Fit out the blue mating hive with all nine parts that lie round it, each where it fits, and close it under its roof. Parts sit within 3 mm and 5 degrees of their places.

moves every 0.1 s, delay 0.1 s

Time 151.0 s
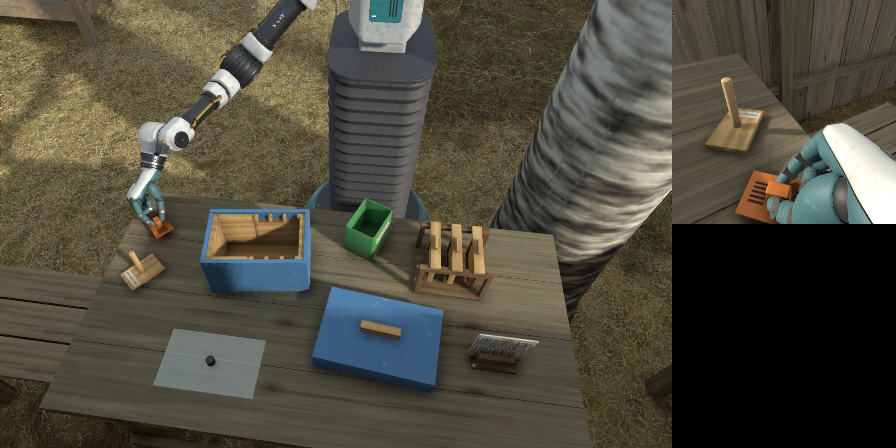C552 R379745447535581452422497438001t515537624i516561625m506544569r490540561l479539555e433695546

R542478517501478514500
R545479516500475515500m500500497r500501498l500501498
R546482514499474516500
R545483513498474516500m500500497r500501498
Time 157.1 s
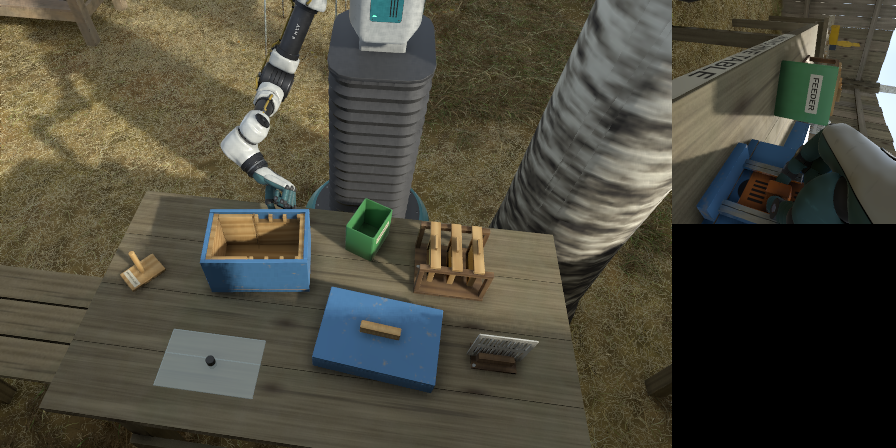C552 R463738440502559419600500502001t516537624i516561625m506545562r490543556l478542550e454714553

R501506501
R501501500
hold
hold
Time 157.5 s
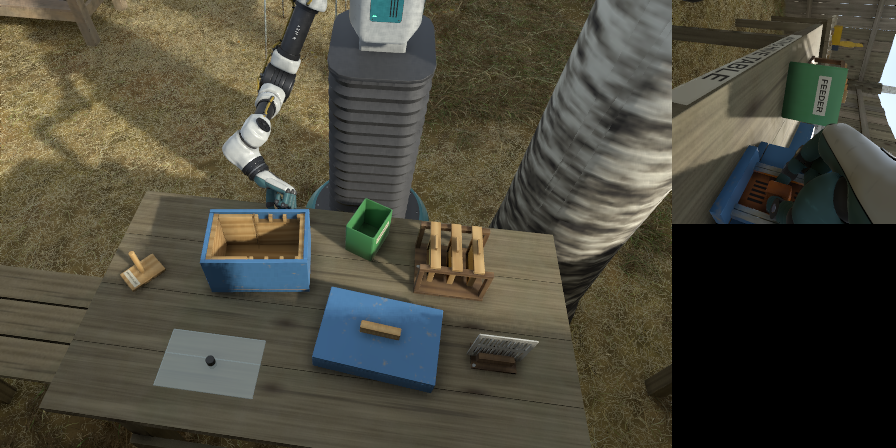C552 R463741440502559419600500502001t516537624i516561625m506545562r490543556l478542550e456714553

Rt500505499i501494499
Rt499500500i500499500
R501497500t500498500i500502500
Rt500497500i500503500
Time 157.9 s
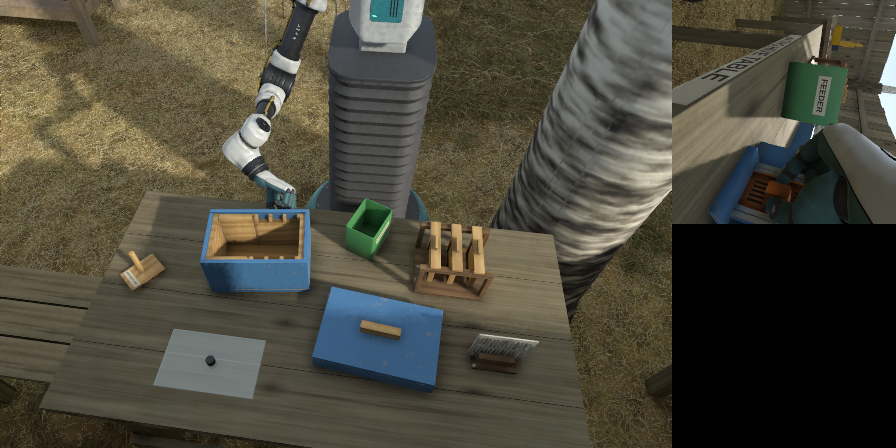C552 R463741440502559419600500502003t515535624i516562626m506545562r490543556l478542550e456714553

hold
hold
Ri500499500
R501497502t499490500i499503500m500500502r500499502l500499501
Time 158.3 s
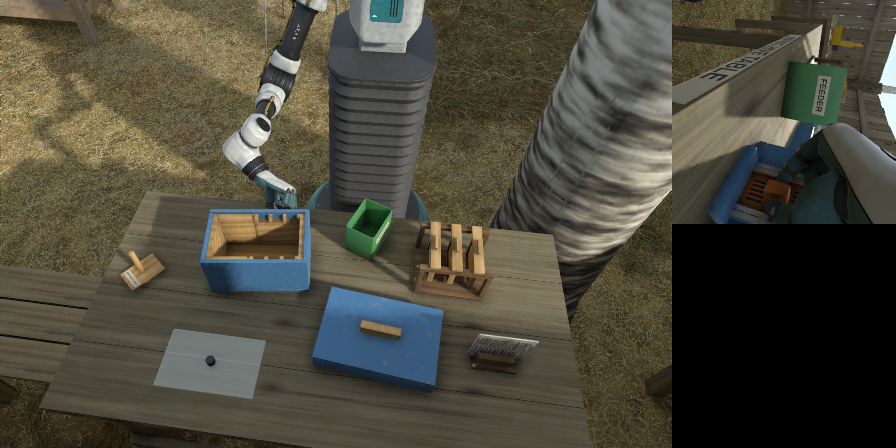C552 R463741440502559419600500502005t516534624i516564626m506545562r490543556l478542550e456714553

R501495504t499488500m500499507r500498506l501498505
R500489507t498487500i499504500m500499505r500499505l500498504
R499481509t498489501i500502500m500499507r500499503l501499506
R498470511500501500500t499498501m500501504r500500502
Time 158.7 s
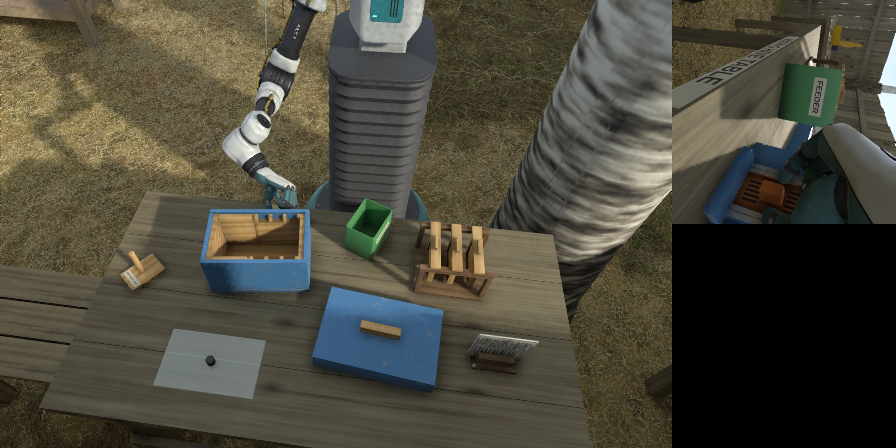C552 R463739441501559419600500502016t516525624i515568626m506544567r490541561l478540554e455714554

R497459512501503500500t500503501m500501504r500500502l501499504
R495450508503505499500m500500502r500500502l500500502
R491445501504507499500t500503500m500500502r500500502
R487446490506511499500r500500502l500500501
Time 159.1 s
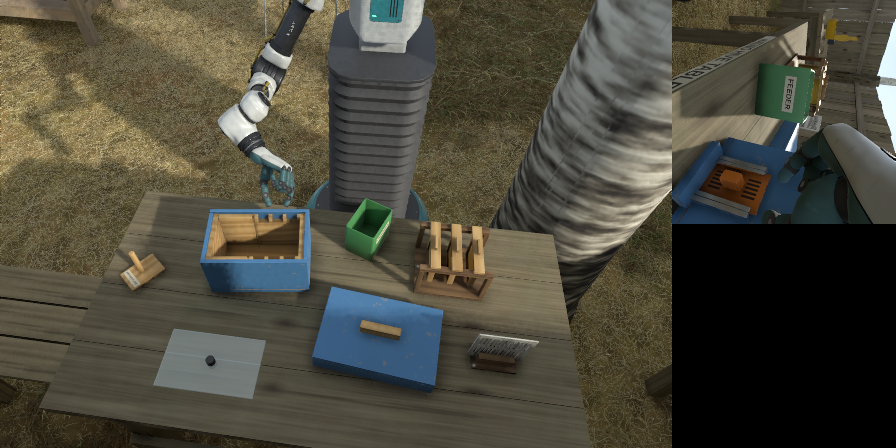C552 R461723445498561421600500497017t515524625i515568626m506544572r490541563l478539559e448711558

R483450479507515499500m500500502
R481458469509519498500
R479464461510522498500m500499501r500499501
R479473457511525497500
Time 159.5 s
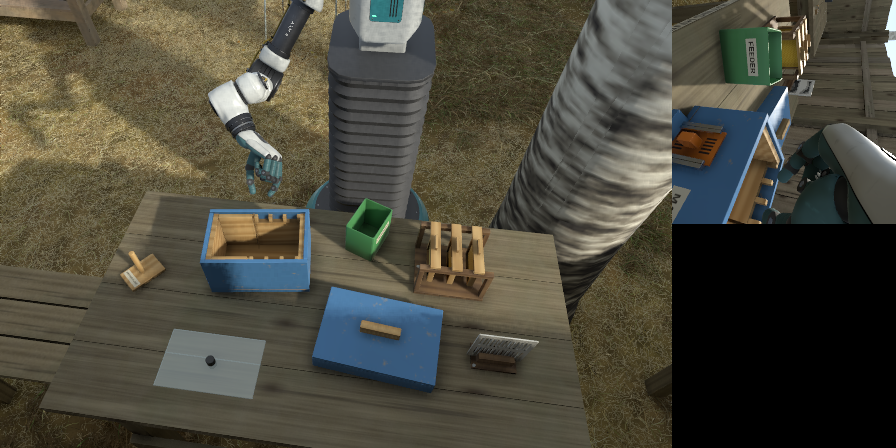C552 R452705436484569429597499476016t515525625i515568626m507544574r490541565l478539560e447707546

R482481455511527497500
R486489456510529496500
R492495457509530497500
R498502461507531497500
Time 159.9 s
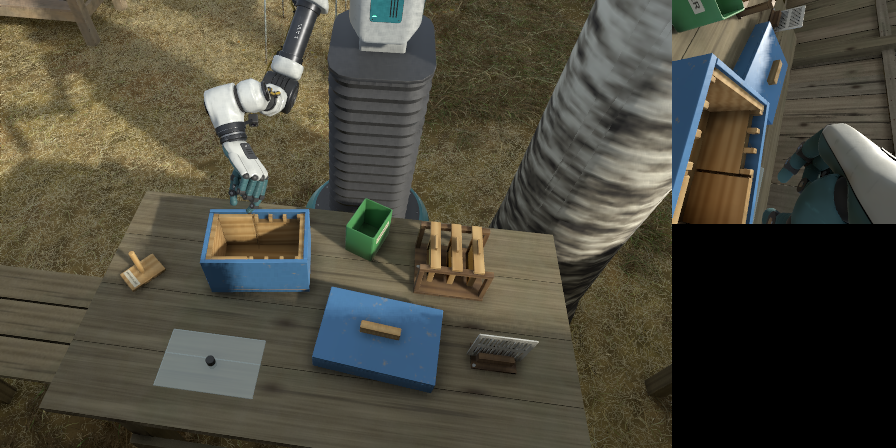C552 R444699419466579450582499443016t515525625i515568626m507543574r490540566l478539560e460699522

R504506464505531498500
R511511468502531498500
R518513472500531499500
R524515478497529501500
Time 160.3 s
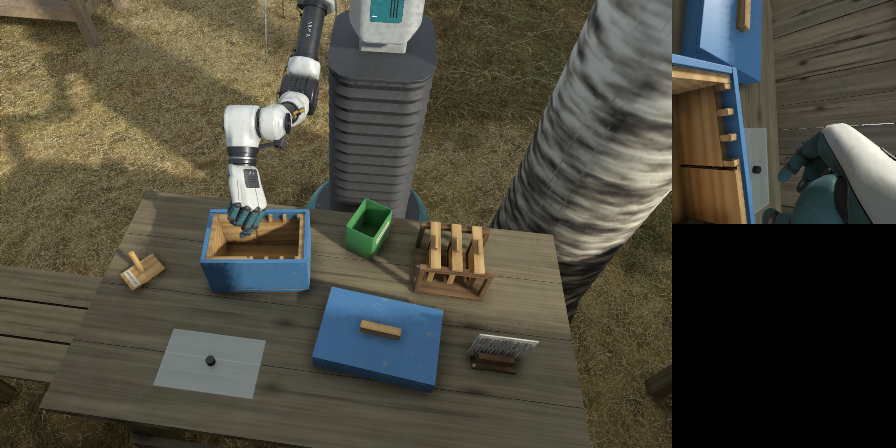C552 R444702408454584470556501417016t515525625i515568626m507543574r490540566l478539560e475691508

R527513483495525502500
R524510489495519502500
R518506493496513502500
R511503496497507501500
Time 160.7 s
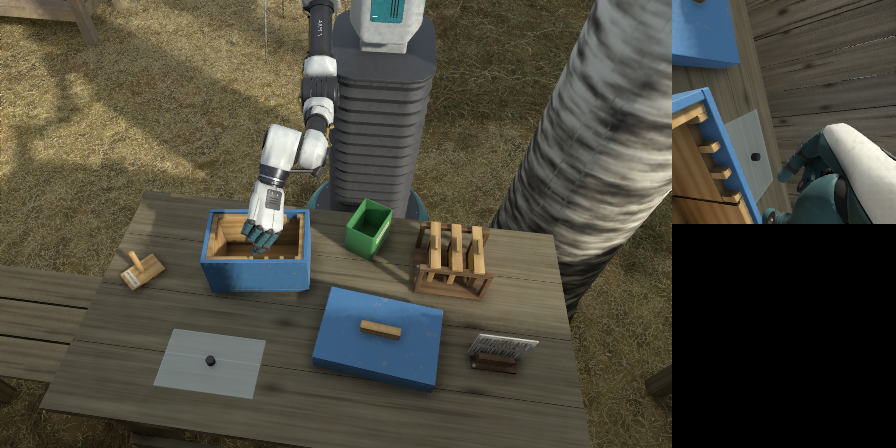C552 R453707400446582484523497403016t515525625i515568626m507543574r490540566l478539560e489688505

R506501499
hold
hold
hold
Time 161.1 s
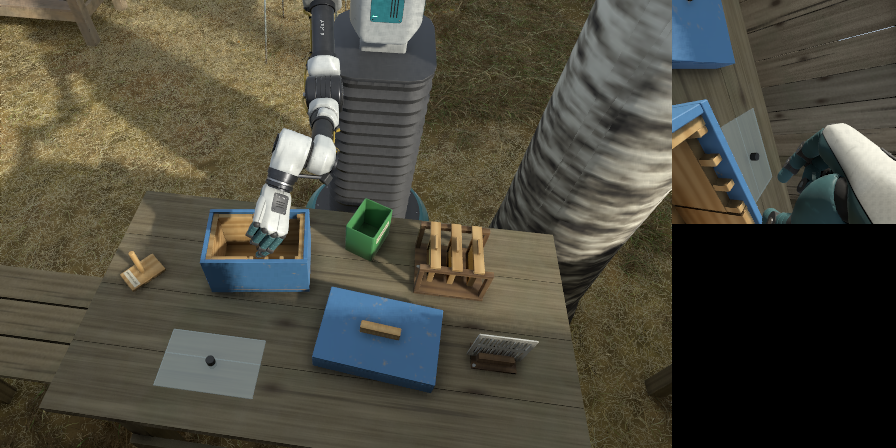C552 R455708399445582485519495402016t515525625i515568626m507543574r490540566l478539560e492688504

hold
B498497504
B494493512
B489488522
B484483530
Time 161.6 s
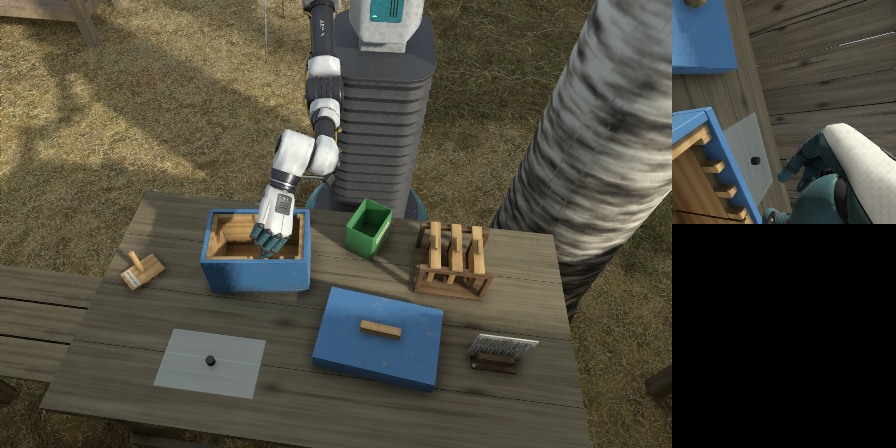C552 R458708399445582484522495402016t515525625i515568626m507543574r490540566l478539560e492688505

B481477538
B477473545
B475469552
B472466558
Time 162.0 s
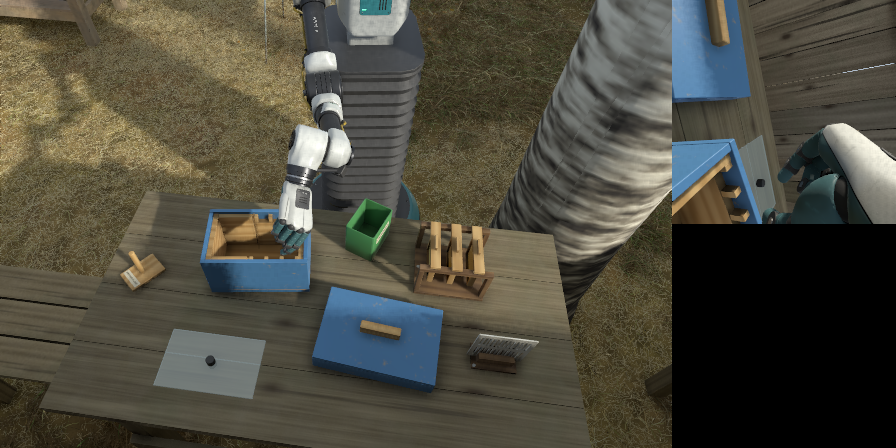C552 R469708401447582477533495406016t515525625i515568626m507543574r490540566l478539560e491688509

B470464561
B468461565
B468459568
B468459569
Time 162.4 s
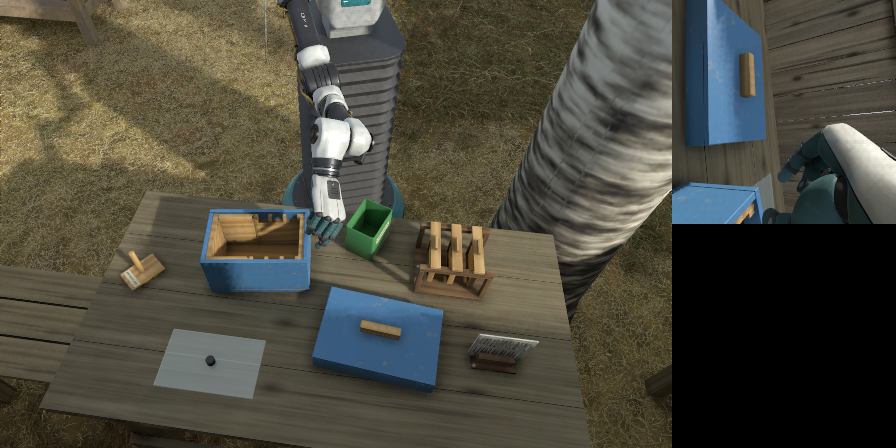C552 R488708406452582468550495414016t515525625i515568626m507543574r490540566l478539560e488688516

B467460568
B467460568
B469461564
B471463561
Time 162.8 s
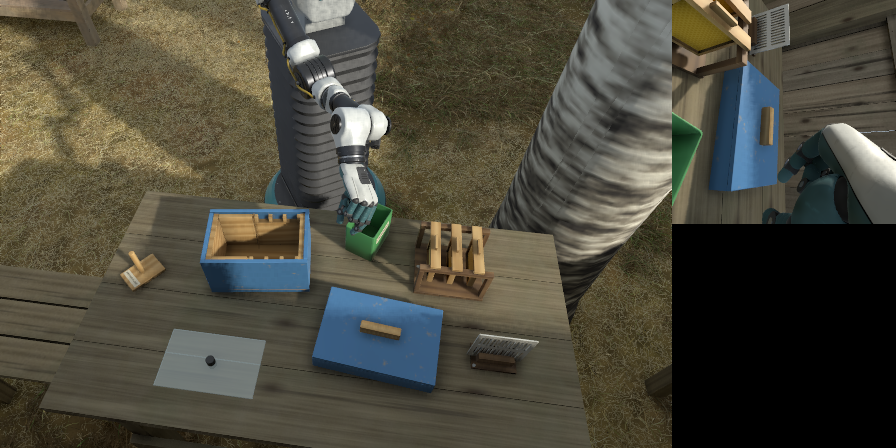C552 R506708415460582459567495426016t515525625i515568626m507543574r490540566l478539560e485688523

B473467556
B475470552
B478474544
B481478537
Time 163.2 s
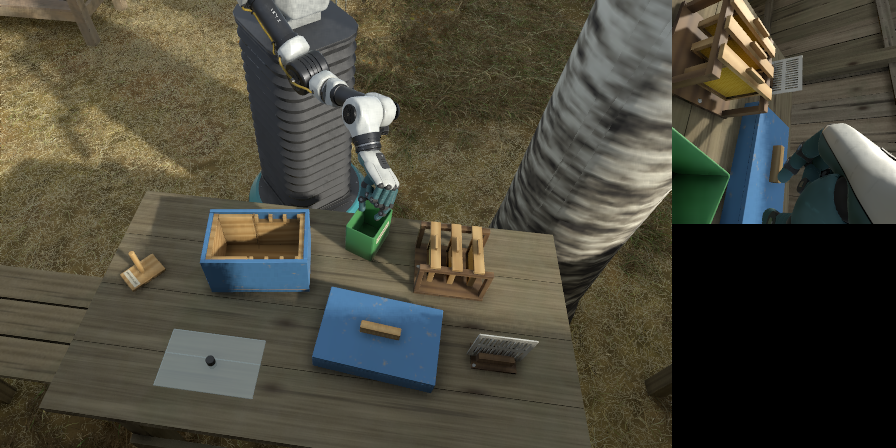C552 R518708423466582453577495436016t515525625i515568626m507543574r490540566l478539560e481687528

B486483529
B490489520
B494494511
hold
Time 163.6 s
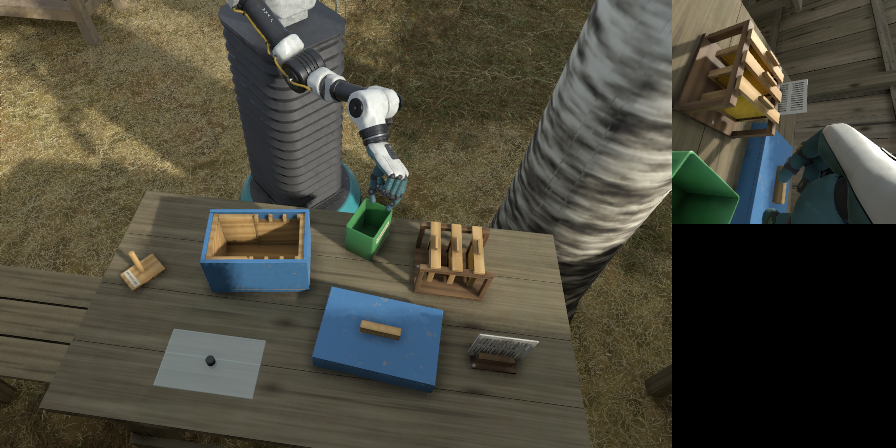C552 R524708429471582450582495443016t515525625i515568626m507543574r490540566l478539560e478687530

hold
hold
hold
hold
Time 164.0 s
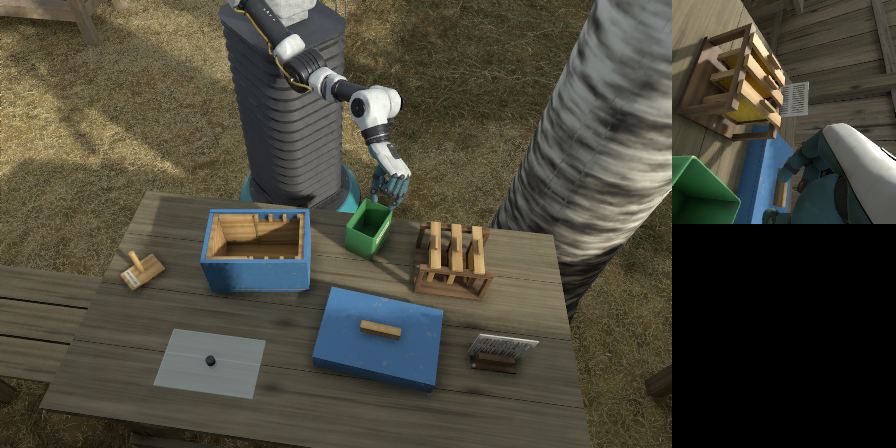C552 R526708430471582450583495444016t515525625i515568626m507543574r490540566l478539560e478687530

R501503502
R505510503
R507518503500499500500
R507521503
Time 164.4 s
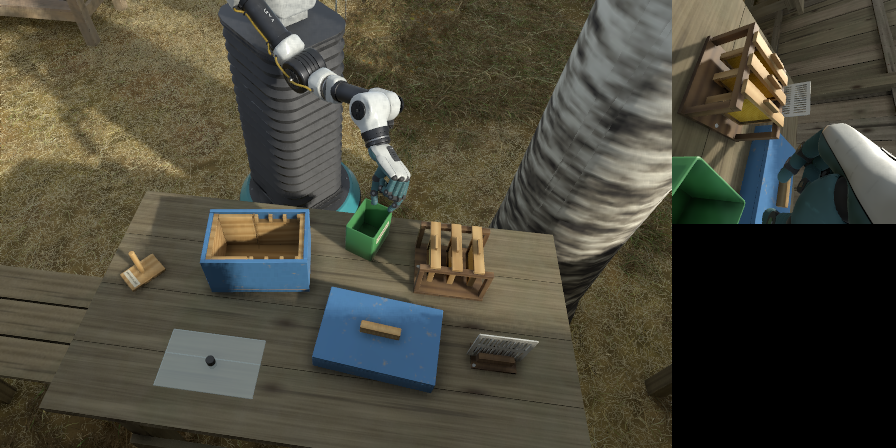C552 R526711430471582450583495444016t515525625i515568626m507543574r490540566l478539560e478688531

R505521502
R504516502
R502508502
hold
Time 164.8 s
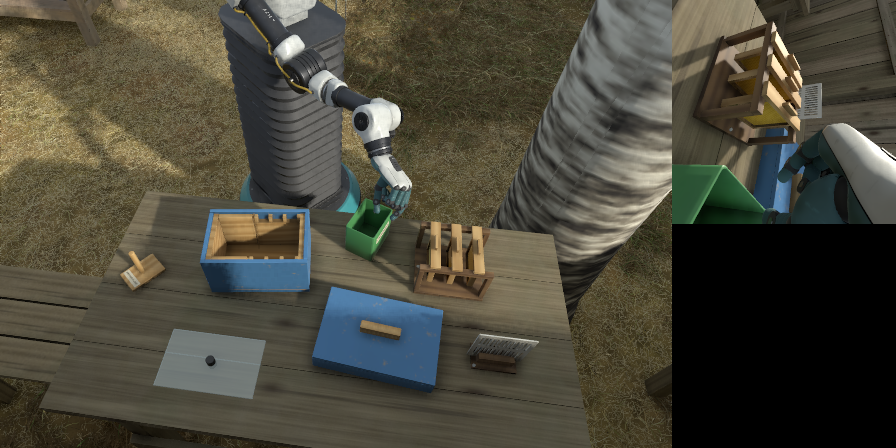C552 R528719430471582450583495444016t515525625i515568626m507543574r490540566l478539560e478689531

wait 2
R500498501
R500500501t500506500i500494500
R500507500499499499500
R499515500t500506500i500494500
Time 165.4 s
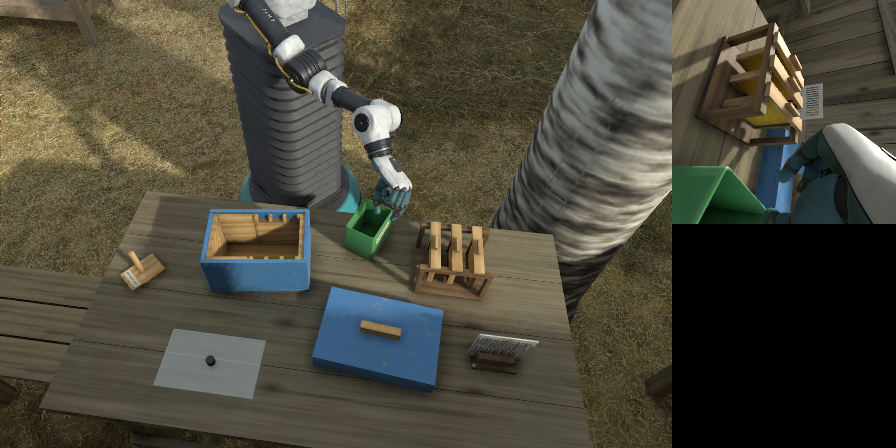C552 R528719430472582450583495445014t515526625i515567626m507543574r490540566l478539560e478689531

R499521499t500506500i500494500
R499520498t500506500i501494500
R499516499t500506500i501493500
R499510500t500506500i501493500
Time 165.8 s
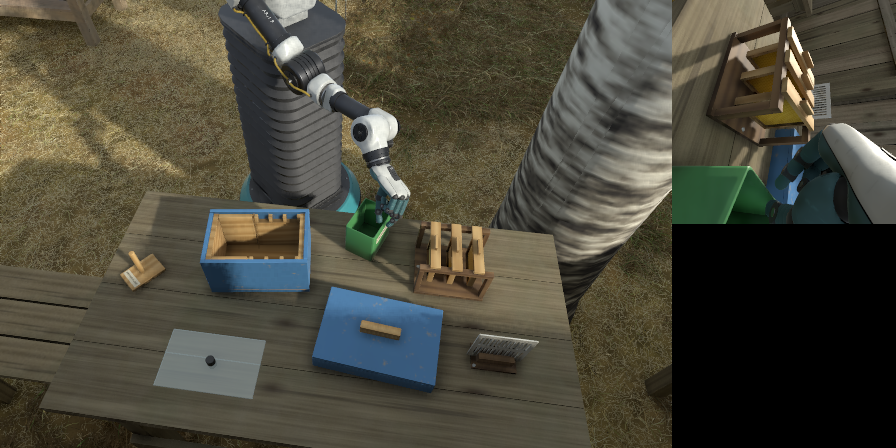C552 R528727429473582449583494445002t515534625i516559626m507543574r490540566l478539560e476690531

R499504501t500506499i501493499
hold
R500499502t502515494i503485494m500500498r500500498l501500498
Rt503524490i504476489m500500497r500500497
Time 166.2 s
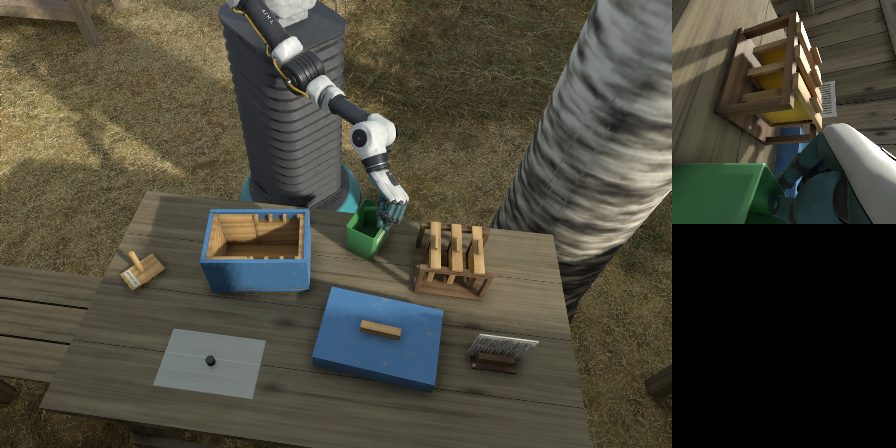C552 R528730429473582449583494445000t515539625i516554626m507543574r490540566l478539560e476690531

Rt504529486i505472485m500500497r500500497l501500497
Ri504472485m500500497r500500497
Rm500500497r500500497l501500497
R500495501m500500497r500500497
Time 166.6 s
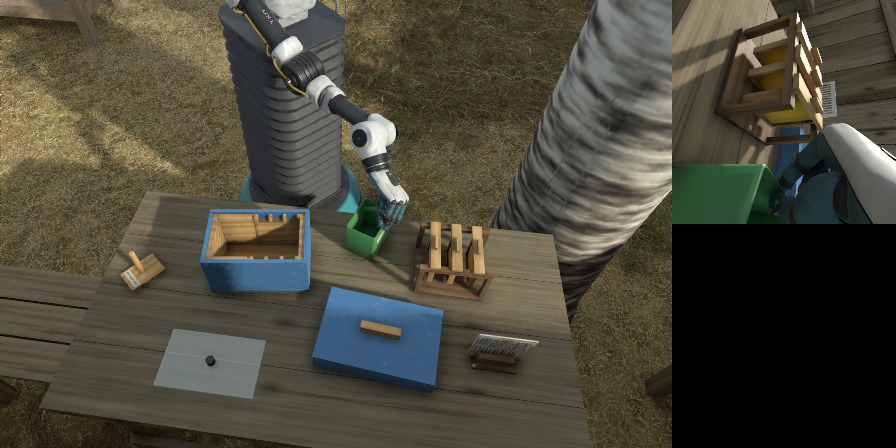C552 R528730429473582449583494445000t515541624i517552626m507543571r490540562l479539557e476690531

R500491501m500500497r500500497l500501498
R499481500m500500497r500501497l500500498
R498470499500499500500
R496458496500498500500m500500497r500501498l500501498
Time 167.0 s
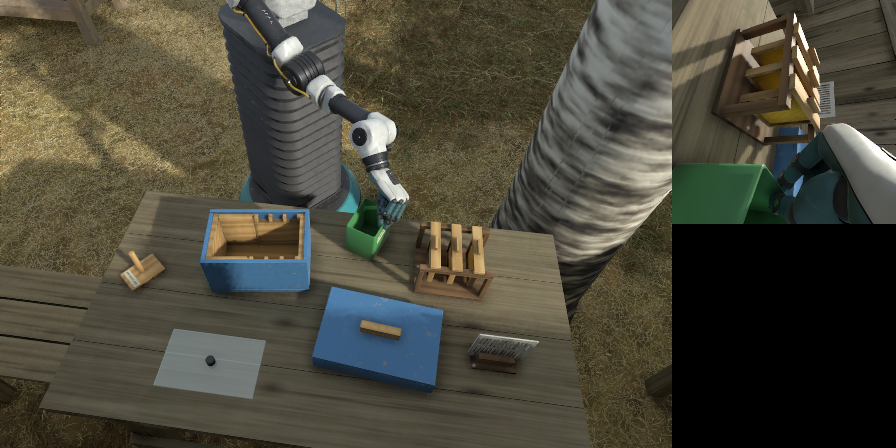C552 R528728429473582449583494445000t515541624i517552626m507543567r490540559l479540554e476690531

R493451492500497501500
R488447486500496501500
R483448482500495501500m500501499r499501499l500501499
R476452477500494500500
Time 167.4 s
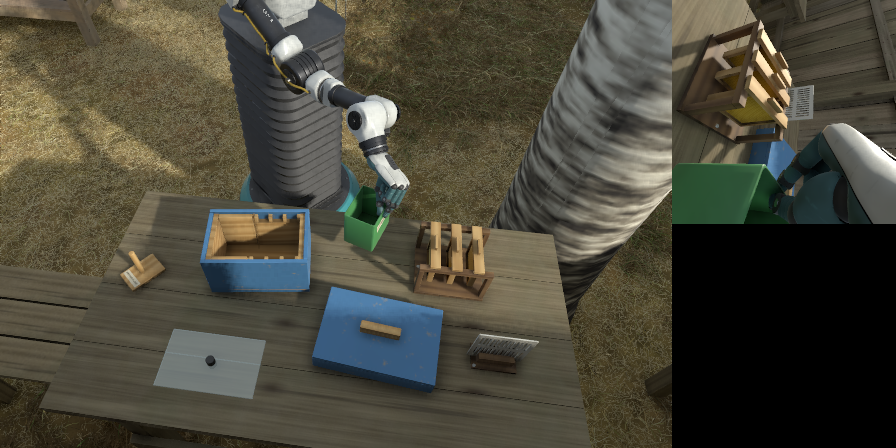C552 R525711426474582448586494448000t515541624i517552626m507543564r490541557l478541552e476686527

R471458475501493500500
R464464474501493501500m500501499r500502499
R458469475500492501500
R452475478500491501500
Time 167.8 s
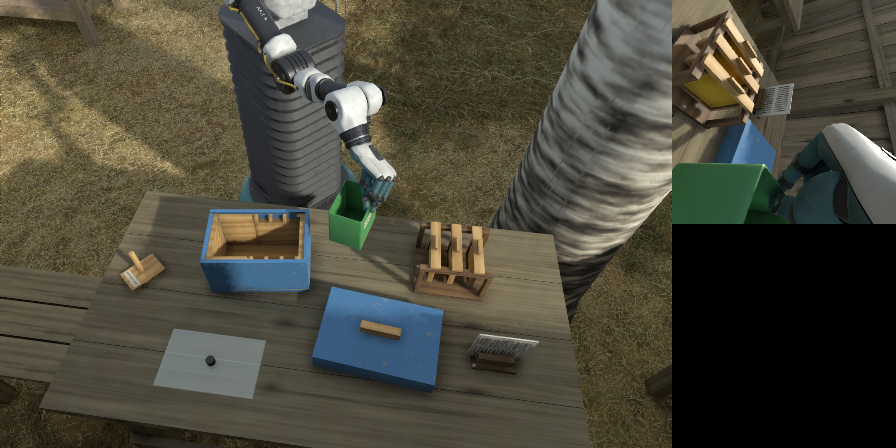C552 R514695415479582447590495456000t515541624i517552626m507545563r490542556l478541551e470679518

R449481481500491501500
R446485486500491501500
R444490490500491501500
R443494496500491501500
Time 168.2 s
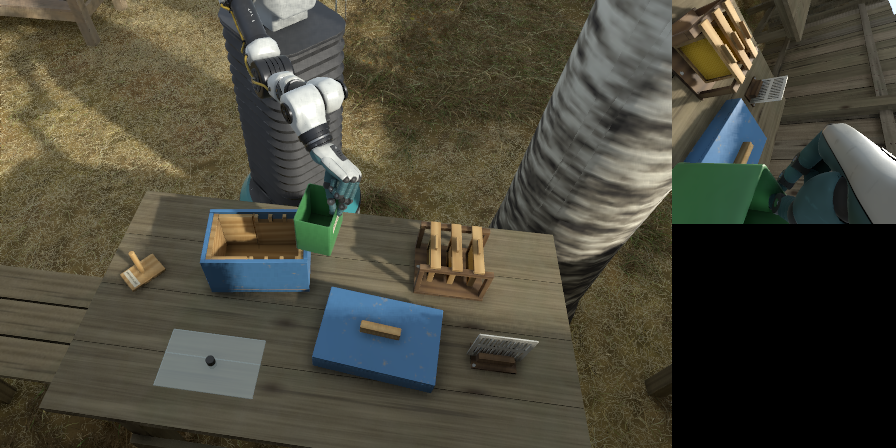C552 R495687407484582445594496467000t515541624i517552626m507545563r490543556l478541551e456678509

R443496501501492501500
R443498506501492501500
R442500509500492500500
R442503514500492500500
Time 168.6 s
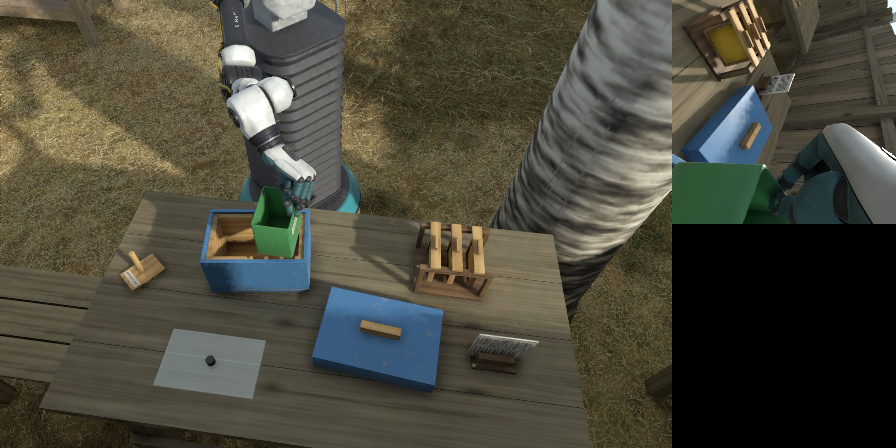C552 R475686406489582443597497477000t515541624i517552626m507545563r490543556l478541551e436681505

R444506517501492501500
R453507518501492501500
R462507516501493501500
R474506513500495500500
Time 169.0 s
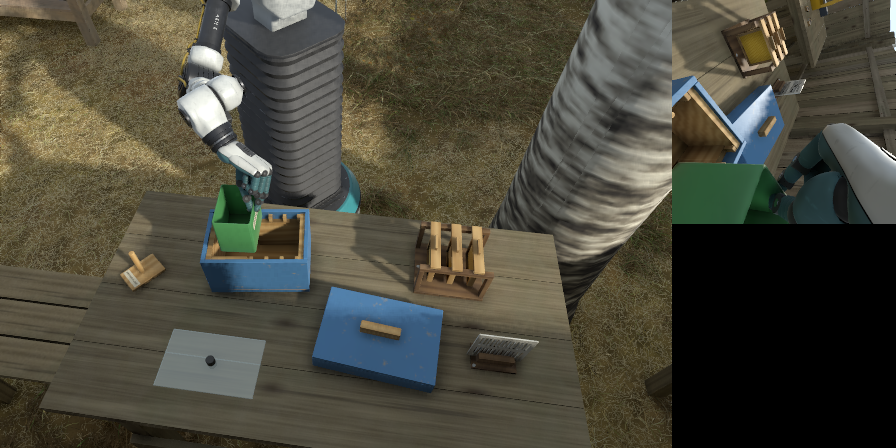C552 R452689412495582443599498489000t515541624i517552626m507545563r490543556l478541551e409682508

R484504509500497500500
R493502506
hold
Rt505528487i505473486
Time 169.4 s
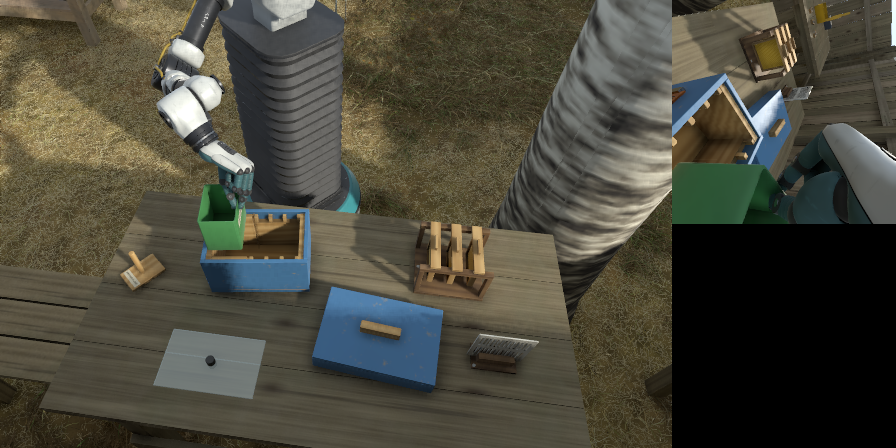C552 R444692416498582443600498495000t515541624i517552625m507545563r490543556l478541551e396680512

hold
hold
R500500501500500497500
R500502501500501494500
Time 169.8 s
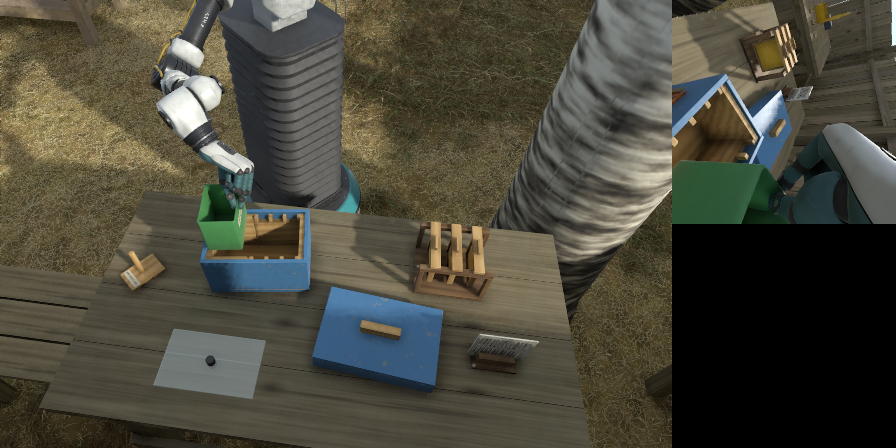C552 R444692416498582443600498495000t515540624i517552626m507545563r490543556l478541551e396680512

R499503501501501492500
R499503501501501491500
R499504501500501494500
R500506502
